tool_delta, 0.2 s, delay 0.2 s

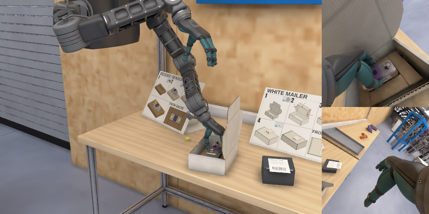R 124 232 1208, 0 100 0, 75 0 -66, 96, tips 15 -12 123, 21 106 124, 4 106 125, -13 107 122. L 230 694 1505, -2 100 -1, -90 -1 43, 44, tips 15 -17 125, 21 -76 125, 4 -76 125, -13 -76 121. Base. Camera 758, -1 31 95, 100 2 0

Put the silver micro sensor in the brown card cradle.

R500500500 L500499518500501500485t500480496i500511498m500508498r500503499
